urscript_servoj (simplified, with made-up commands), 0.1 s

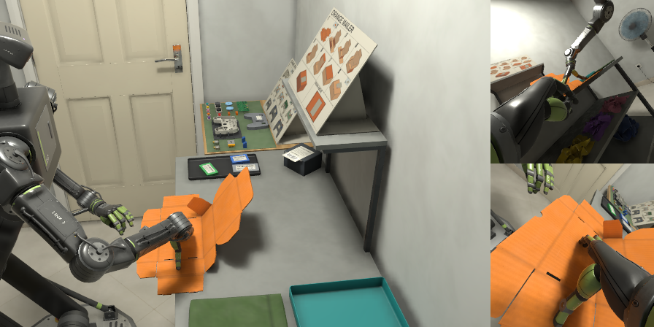R joints 44 32 -67 81 83 -55 -55, 444 -83 760, 0 -1 -100, 5 100 -1, 96, tips 15 -37 106, 21 130 107, 5 130 107, -12 131 104, -31 125 83. L joints -30 28 -22 90 -22 44 28, 244 98 731, 52 -60 -61, -40 46 -79, 0, tips 16 -65 110, 23 -58 124, 5 -43 114, -13 -89 123, -29 -93 108. Torso joints 460. Base. Camera 476 -1337 1850, 13 85 -52, 99 -16 -1
right: servoj([0.7642, 0.5628, -1.1753, 1.4068, 1.4481, -0.9593, -0.9672])
right: rq_move(0)
right: set_thumb([0.015, -0.037, 0.106])
right: set_index([0.021, 0.130, 0.107])
right: set_middle([0.005, 0.130, 0.107])
right: set_ring([-0.012, 0.131, 0.104])
right: set_little([-0.031, 0.125, 0.083])
left: servoj([-0.5244, 0.4906, -0.3914, 1.5706, -0.3855, 0.7614, 0.4820])
left: rq_move(255)
left: set_thumb([0.016, -0.065, 0.110])
left: set_index([0.023, -0.058, 0.124])
left: set_middle([0.005, -0.043, 0.114])
left: set_ring([-0.013, -0.089, 0.123])
left: set_little([-0.029, -0.093, 0.108])
set_torso([0.460])
set_base([0.000, 0.000, 0.0000])

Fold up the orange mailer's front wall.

right: servoj([0.7579, 0.5569, -1.1779, 1.3939, 1.4440, -0.9536, -0.9750])
right: set_index([0.021, 0.129, 0.107])
right: set_middle([0.004, 0.131, 0.108])
right: set_ring([-0.012, 0.130, 0.105])
left: servoj([-0.4702, 0.4593, -0.4110, 1.4612, -0.3861, 0.8312, 0.4687])
left: rq_move(0)
left: set_thumb([0.012, 0.016, 0.120])
left: set_index([0.022, -0.111, 0.120])
left: set_middle([0.003, -0.110, 0.122])
left: set_ring([-0.012, -0.109, 0.119])
left: set_little([-0.027, -0.108, 0.100])
